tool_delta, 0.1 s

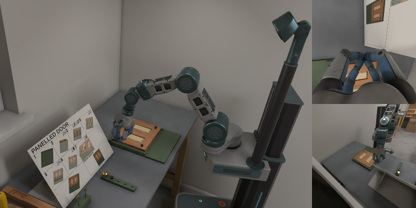R -103 953 1224, -22 98 -3, -37 -5 93, 8, tips 0 -13 156, 14 0 157, 0 14 157, -14 0 157. Base. Camera 1850, 5 51 86, 100 -10 0

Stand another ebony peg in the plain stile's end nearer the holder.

R486547499503486500492t500511494i483500491m500482490r518500490 B500500500
